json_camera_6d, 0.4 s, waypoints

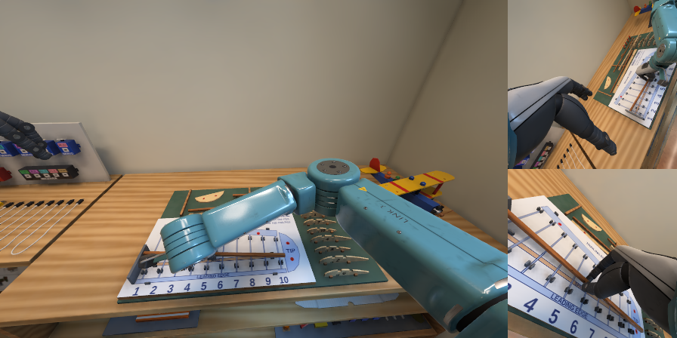R -107 226 457, 5 85 52, 2 -52 85, 0, tips 17 38 124, 17 55 126, 6 45 63. L -368 1 228, 0 85 52, -37 49 -79, 96, tips 15 12 123, 21 -106 124, 4 -106 125. Base. Head -19 32. Camera 489, 0 -85 -52
{"right": {"position": [-0.107, 0.226, 0.457], "rotation": [-0.999, 0.030, 0.042, 0.020, -0.523, 0.852], "gripper": 0.000, "thumb": [0.017, 0.038, 0.124], "index": [0.017, 0.055, 0.126], "middle": [0.006, 0.045, 0.063]}, "left": {"position": [-0.368, 0.001, 0.228], "rotation": [0.931, 0.192, -0.312, -0.366, 0.487, -0.793], "gripper": 0.096, "thumb": [0.015, 0.012, 0.123], "index": [0.021, -0.106, 0.124], "middle": [0.004, -0.106, 0.125]}, "base": [0.000, 0.000, 0.000], "head": [-0.328, 0.551]}

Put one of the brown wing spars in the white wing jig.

{"right": {"position": [-0.107, 0.236, 0.463], "rotation": [-0.996, 0.085, -0.030, -0.070, -0.521, 0.851], "gripper": 0.000, "thumb": [0.018, 0.047, 0.122], "index": [0.018, 0.045, 0.123], "middle": [0.006, 0.045, 0.063]}, "left": {"position": [-0.368, 0.002, 0.228], "rotation": [0.931, 0.191, -0.311, -0.365, 0.485, -0.795], "gripper": 0.096, "thumb": [0.015, 0.012, 0.123], "index": [0.021, -0.106, 0.124], "middle": [0.004, -0.106, 0.125]}, "base": [0.000, 0.000, 0.000], "head": [-0.326, 0.551]}
